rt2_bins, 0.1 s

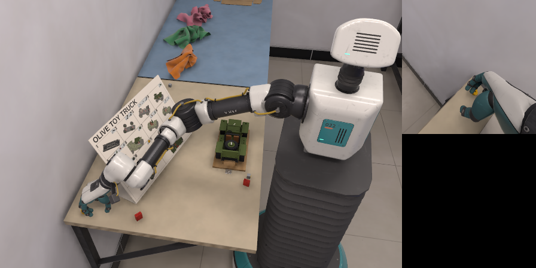R 416 -697 848, 0 1 -100, 44 -90 -1, 39, tips 15 20 124, 23 74 125, 6 74 125, -10 40 66, -22 39 60. Base. Camera 959 -150 1877, -68 -22 -70, -31 95 -1

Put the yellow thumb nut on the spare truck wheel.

0 123 112 127 128 128 123 153 128 128 128 128 128 128 128 128 128 128 128 128 128 128 128 128 128 128
